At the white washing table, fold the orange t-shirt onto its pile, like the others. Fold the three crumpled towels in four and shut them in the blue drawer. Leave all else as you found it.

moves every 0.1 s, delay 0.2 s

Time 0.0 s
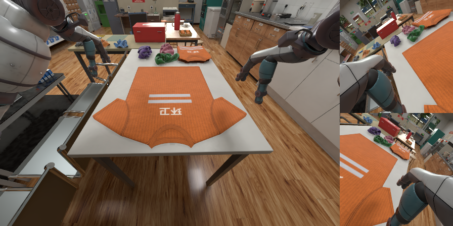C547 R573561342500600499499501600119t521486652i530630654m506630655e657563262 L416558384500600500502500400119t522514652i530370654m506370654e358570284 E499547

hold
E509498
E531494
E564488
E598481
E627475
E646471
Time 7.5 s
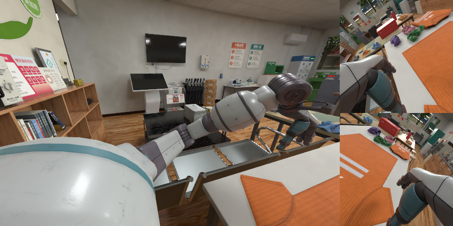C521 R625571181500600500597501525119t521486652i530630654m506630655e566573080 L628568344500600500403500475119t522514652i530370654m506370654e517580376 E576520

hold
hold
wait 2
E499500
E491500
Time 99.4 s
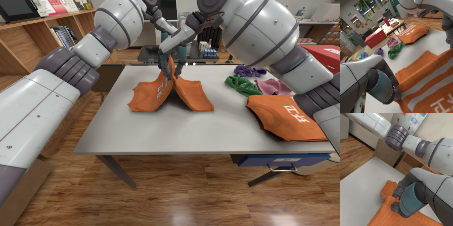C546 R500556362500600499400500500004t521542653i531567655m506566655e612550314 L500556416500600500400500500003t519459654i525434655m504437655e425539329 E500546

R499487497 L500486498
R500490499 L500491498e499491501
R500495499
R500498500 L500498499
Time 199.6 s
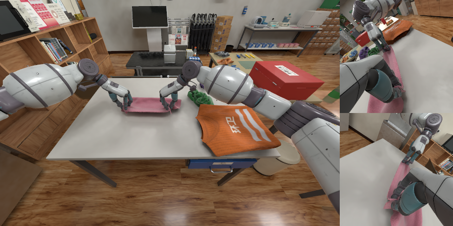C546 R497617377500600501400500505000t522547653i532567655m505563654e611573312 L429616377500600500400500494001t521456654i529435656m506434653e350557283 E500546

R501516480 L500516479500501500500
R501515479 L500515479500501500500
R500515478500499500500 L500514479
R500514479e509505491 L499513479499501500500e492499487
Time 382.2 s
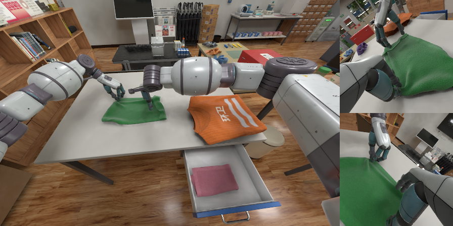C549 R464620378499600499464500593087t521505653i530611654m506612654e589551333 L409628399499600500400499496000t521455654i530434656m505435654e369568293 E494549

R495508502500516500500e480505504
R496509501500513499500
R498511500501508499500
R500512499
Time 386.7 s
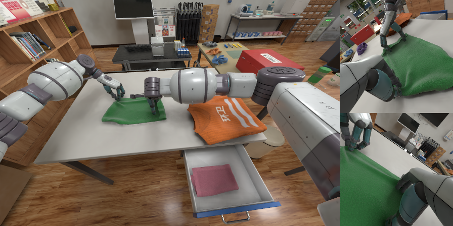C549 R473631381500600500490500600087t521505653i530611654m506611654e588558333 L409628399499600500400499496000t521455654i530434656m505435654e369568293 E494549

R514500502
R514500501
R515500501
R515500502e513496496
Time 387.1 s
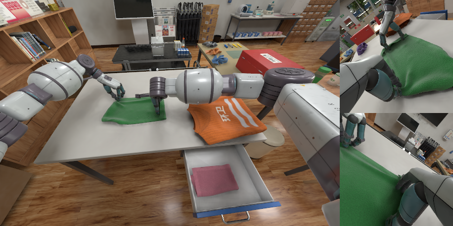C549 R479631381500600500490500600087t521505653i530611654m506611654e593558331 L409628399499600500400499496000t521455654i530434656m505435654e369568293 E494549

R515501502e512495496
R515500502
R514500501
R514500501
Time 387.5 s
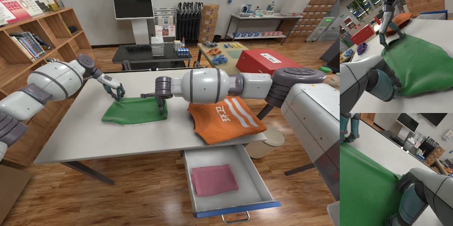C549 R485631382500600500490500600087t521505653i530611654m506611654e598557329 L409628399499600500400499496000t521455654i530434656m505435654e369568293 E494549

R515500502
R515500502
R514500501
R514500502e511497495
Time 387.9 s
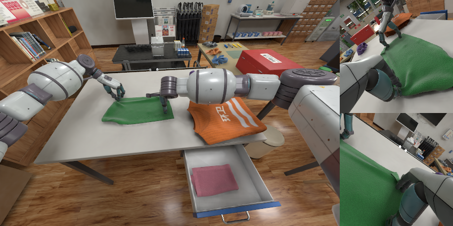C549 R491631383500600500490500600087t521505653i530611654m506611654e604556327 L409628399499600500400499496000t521455654i530434656m505435654e369568293 E494549

R514500502e511495495
R515500502
R514499501
R513499501
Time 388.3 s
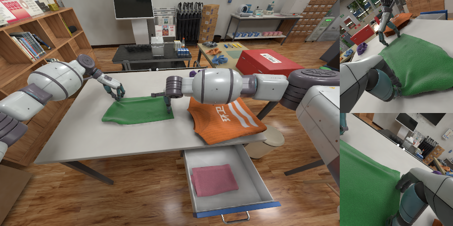C549 R497632384500600500490500600087t521505653i530611654m506611654e608556325 L409628399499600500400499496000t521455654i530434656m505435654e369568293 E494549

R511499501
R509499501
R506500500
hold
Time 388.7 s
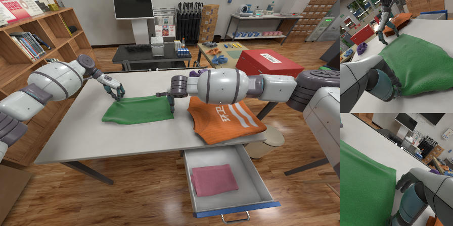C549 R501631384500600500490500600087t521505653i530611654m506611654e613555322 L409628399499600500400499496000t521455654i530434656m505435654e369568293 E494549

R501500500
hold
hold
R499498501500499500500t500505500i500494500m500497500 L500497500
R498497502t500508500i500491500m500493500 L500494500
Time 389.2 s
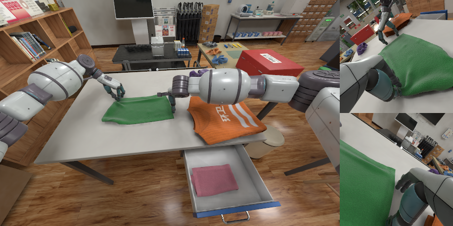C549 R503631384500600500490500600087t521505653i530611654m506611654e614555322 L409628399499600500400499496000t521455654i530434656m505435654e369568293 E494549

R497494503500498500500t500511500i500488500m500490500 L499489500
R495493503t500511500i500489500m500489500 L498485500
R493492503500498499500t500510500i500494500m499489500 L498481500
R491493504500497499500t500503500i500495500m499495500e494494505 L499479500500501499500
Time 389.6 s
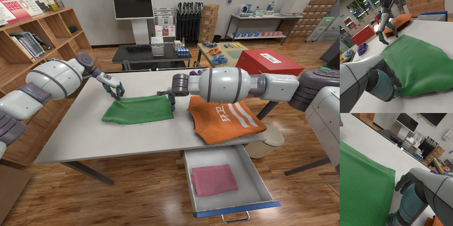C549 R502629385500600500488500599069t521513653i530601654m506603654e614554322 L409625399499600500400499496000t521455654i530434656m505435654e368567293 E494549

R490495505501496500500t500502500m500496500e493494505 L499478501
R489497505500497500500t500498500i500500501m500499500 L498478501
R488498505500497500500t500504500i500498500m500497500 L499478501
R487498505500496500500t500501500i500499500m500499500 L499479500
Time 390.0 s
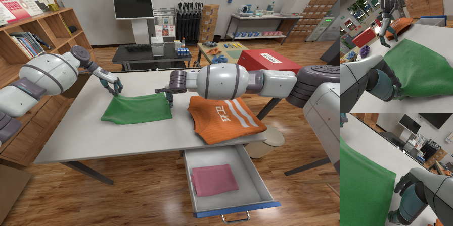C549 R498627387500600500484500599056t521519653i530595654m506595654e611552324 L408616399500600500400500497000t521455654i530434656m505435654e368564294 E494549

R486499505500496500500 L499480501
R487499504500497500500t500501500m500501500 L499482501
R490500504500498500500 L499487501e499491502
R493500503 L499491501
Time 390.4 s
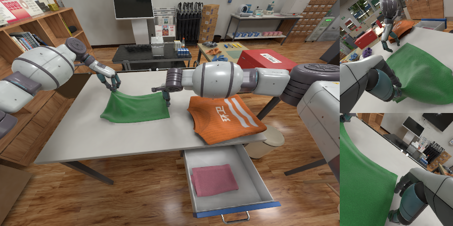C549 R493626389501600500479500598053t521521653i530594654m506594654e607552326 L408608400500600500400500497000t521455654i530434656m505435654e367561294 E494549

L499495500
L500498500
hold
hold
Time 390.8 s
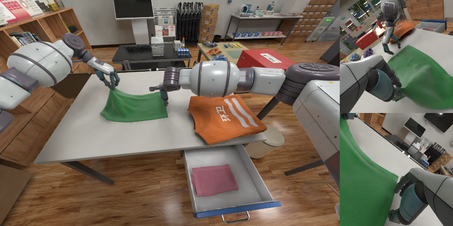C549 R490626389501600500478500598053t521522653i530594654m506594654e605552327 L407604400500600500400500497000t521455654i530434656m505435654e367558294 E494549

hold
hold
hold
R497500501
